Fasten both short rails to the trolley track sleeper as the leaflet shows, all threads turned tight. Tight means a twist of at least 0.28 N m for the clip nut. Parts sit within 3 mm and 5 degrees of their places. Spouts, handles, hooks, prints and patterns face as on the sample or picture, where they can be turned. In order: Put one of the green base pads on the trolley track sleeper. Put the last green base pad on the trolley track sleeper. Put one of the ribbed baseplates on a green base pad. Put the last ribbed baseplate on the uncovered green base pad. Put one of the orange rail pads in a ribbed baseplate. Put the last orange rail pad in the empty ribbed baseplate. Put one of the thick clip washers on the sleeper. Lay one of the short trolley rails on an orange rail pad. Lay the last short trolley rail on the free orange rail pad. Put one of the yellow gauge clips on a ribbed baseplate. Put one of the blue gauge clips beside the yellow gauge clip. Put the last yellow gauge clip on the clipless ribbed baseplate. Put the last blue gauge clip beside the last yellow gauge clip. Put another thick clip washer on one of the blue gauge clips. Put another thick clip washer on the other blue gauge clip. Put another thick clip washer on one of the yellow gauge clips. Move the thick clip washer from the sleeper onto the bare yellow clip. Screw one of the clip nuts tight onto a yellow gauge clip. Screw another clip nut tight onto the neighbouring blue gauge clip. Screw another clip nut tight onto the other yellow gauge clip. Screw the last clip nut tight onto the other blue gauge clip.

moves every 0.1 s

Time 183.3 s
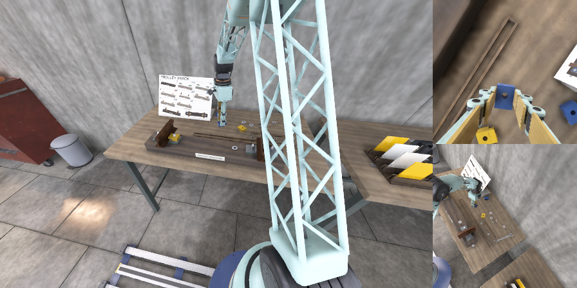C541 R507627453501600501477499597039e525474358 E480542

R447476477499507501500
R447476476499507501500
R446477476499507501500
R447476476499508501500
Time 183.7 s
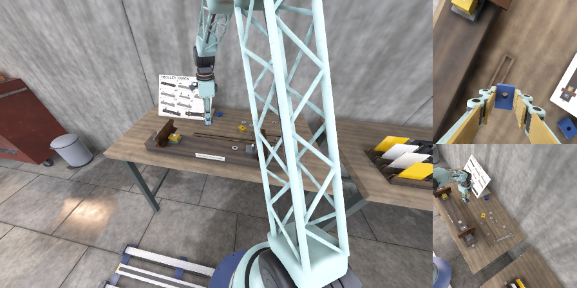C541 R484617443501600501488499599039e515468348 E480542

R446476477499508502500
R446476476499507502500
R446475476499507501500
R447476476499507501500
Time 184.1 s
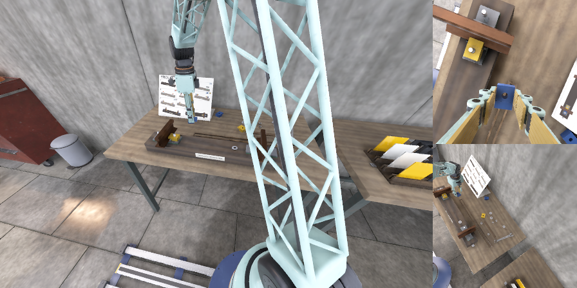C541 R462607433501600501499499600039e506465339 E480542

R446477477499507501500
R446476477499508502500
R446476476499508502500
R448478477499507502500
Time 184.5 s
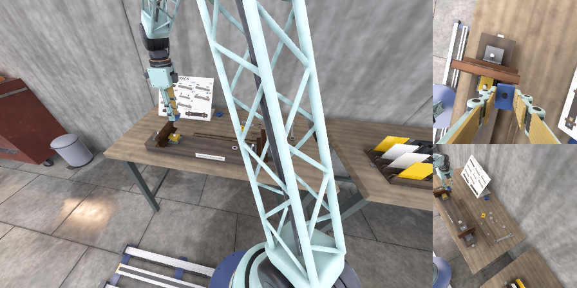C541 R439597423501600500511499599039e497464332 E480542

R452487479499506501500
R459498482499506501500
R468512487500504502500
R479524491500503502500
